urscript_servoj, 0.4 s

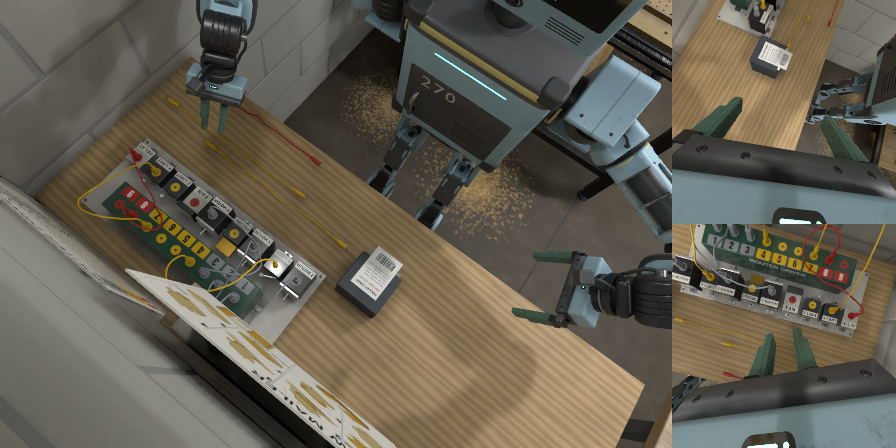R joints 89 74 -62 112 -99 81 9, 482 -389 268, 45 9 -89, 44 -89 14, 25. L joints 71 74 -31 110 -62 94 140, 385 326 338, 10 -58 -81, -99 -16 -1, 110. Torso joints 499. Base. Camera 775 92 1140, -30 -14 -94, -60 79 7
servoj([1.5558, 1.2919, -1.0865, 1.9617, -1.7360, 1.4164, 0.1551]) # right
rq_move(197) # right
servoj([1.2431, 1.2837, -0.5347, 1.9281, -1.0826, 1.6328, 2.4450]) # left
rq_move(0) # left
set_torso([0.499])
set_base([0.000, 0.000, 0.0000])

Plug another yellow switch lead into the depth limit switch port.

servoj([1.5354, 1.3410, -1.1244, 1.8152, -1.7419, 1.5831, -0.3415]) # right
servoj([1.2432, 1.2831, -0.5353, 1.9279, -1.0834, 1.6337, 2.4453]) # left
set_base([0.000, 0.000, 0.0001])
